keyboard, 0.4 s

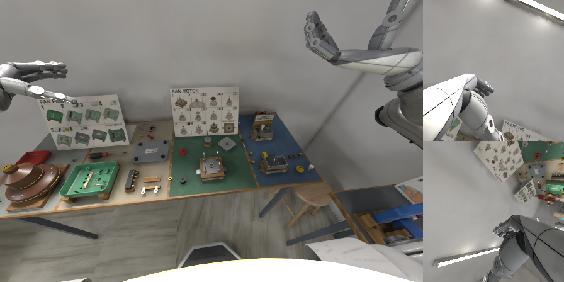R 258 17 358, -32 -82 48, -73 53 42, 104, tips 9 -10 133, 25 112 135, 7 113 135, -11 113 131. L -407 182 383, 69 38 62, 52 34 -79, 104, tips 9 10 133, 25 -112 135, 7 -113 135, -11 -113 131. Base. Head -7 48. Camera 683, 0 74 67, 100 0 0

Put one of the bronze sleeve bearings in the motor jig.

R> d69 f83 w97 k36 e3 j33
